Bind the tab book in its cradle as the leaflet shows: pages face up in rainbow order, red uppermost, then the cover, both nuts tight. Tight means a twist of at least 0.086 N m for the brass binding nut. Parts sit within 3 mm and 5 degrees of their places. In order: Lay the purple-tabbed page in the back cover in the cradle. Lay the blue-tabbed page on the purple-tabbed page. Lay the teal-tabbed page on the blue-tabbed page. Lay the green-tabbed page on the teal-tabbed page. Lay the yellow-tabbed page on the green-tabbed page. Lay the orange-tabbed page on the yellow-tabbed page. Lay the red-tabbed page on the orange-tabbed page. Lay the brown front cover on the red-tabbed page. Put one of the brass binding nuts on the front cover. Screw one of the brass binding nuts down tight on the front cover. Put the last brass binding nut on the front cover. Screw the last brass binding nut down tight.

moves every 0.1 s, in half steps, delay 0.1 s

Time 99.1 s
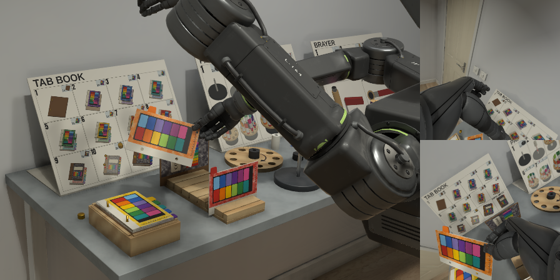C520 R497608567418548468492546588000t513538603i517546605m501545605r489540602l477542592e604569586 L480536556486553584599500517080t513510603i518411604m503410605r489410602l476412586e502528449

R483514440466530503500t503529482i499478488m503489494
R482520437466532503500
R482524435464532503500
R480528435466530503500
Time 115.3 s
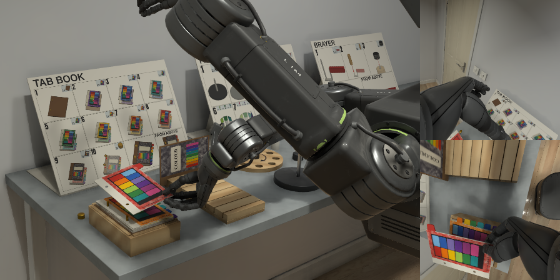C520 R484633530404528501528594520000t513536603i518544605m505545604r490539602l477541591e576592568 L480536556486553584599500517080t513510603i518411604m503410605r489410602l476412586e502528449

hold
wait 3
R504498501
R503500503
hold
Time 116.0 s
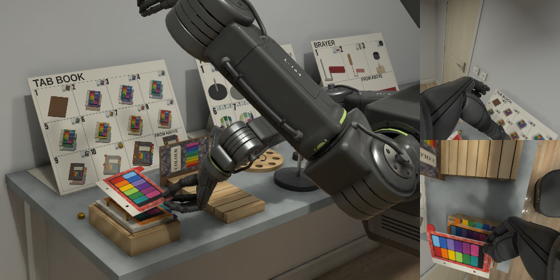C520 R484634529404528501528594519000t513536603i518544605m505545604r490539602l477541591e576593568 L480536556486553584599500517080t513510603i518411604m503410605r489410602l476412586e502528449

hold
hold
R503502497494502492500
R503504495489502487500
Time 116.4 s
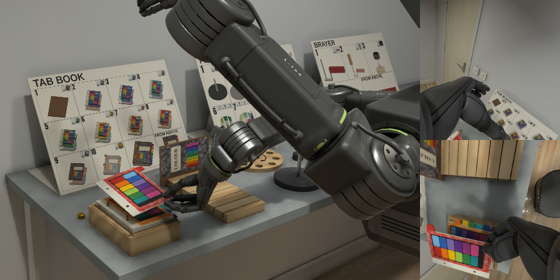C520 R484634530404528501528594519000t513536603i518544605m505545605r490539602l477541591e576593568 L480536556486553584599500517080t513510603i518411604m503410605r489410602l476412586e502528449

R502506494490502485500t503527484m499490495
R501504496493502488500
R501502498496502493500
hold
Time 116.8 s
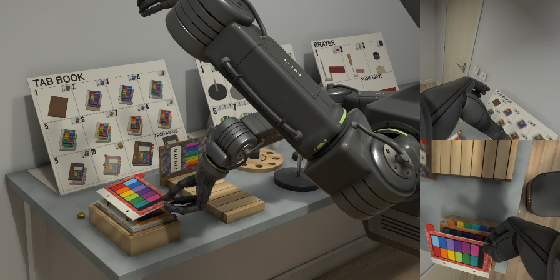C520 R484636529407536501536592513000t513536603i518544605m504545605r490539602l477541591e575593567 L480536556486553584599500517080t513510603i518411604m503410605r489410602l476412586e502528449

R502500501498500499500
hold
hold
hold
